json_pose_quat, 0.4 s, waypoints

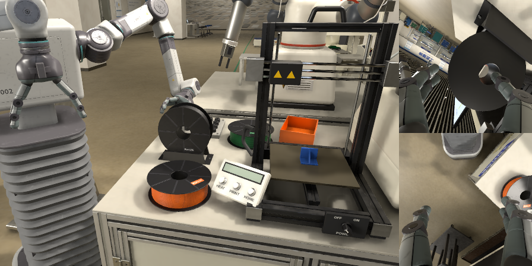R 490 15 297, 0 0 -100, 0 100 0, 126, tips 0 -75 146, 12 74 147, -12 74 147. L 273 474 145, 66 -70 -26, 54 69 -49, 96, tips 0 57 146, 12 -56 146, -12 -56 146. Camera 1244 -34 529, -78 50 -39, 54 84 0
{"right": {"position": [0.490, 0.015, 0.297], "rotation": [0.000, -0.001, -1.000, 0.001], "gripper": 0.126, "thumb": [0.000, -0.075, 0.146], "index": [0.012, 0.074, 0.147], "middle": [-0.012, 0.074, 0.147]}, "left": {"position": [0.273, 0.474, 0.145], "rotation": [0.473, 0.111, 0.787, -0.381], "gripper": 0.096, "thumb": [0.000, 0.057, 0.146], "index": [0.012, -0.056, 0.146], "middle": [-0.012, -0.056, 0.146]}}

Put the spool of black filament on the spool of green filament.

{"left": {"position": [0.294, 0.456, 0.146], "rotation": [0.472, 0.110, 0.786, -0.383], "gripper": 0.097, "thumb": [0.000, 0.057, 0.145], "index": [0.012, -0.057, 0.146]}}
